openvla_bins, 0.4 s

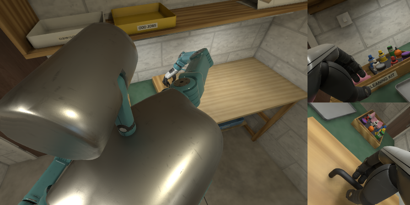R 123 -138 1071, 5 66 75, -96 24 -14, 23, tips 15 28 124, 21 66 125, 4 67 125. L -361 157 839, 29 6 95, 22 97 -13, 20, tips 15 -30 124, 21 -64 125, 4 -65 125. Base. Camera 1609, -6 -66 -75

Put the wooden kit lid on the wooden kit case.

128 128 128 128 128 128 41 128 131 128 128 124 128 128 125 128 128 128 128 128 128 128 53 128 128 128 128 128 128 128 128 128 128 128 128
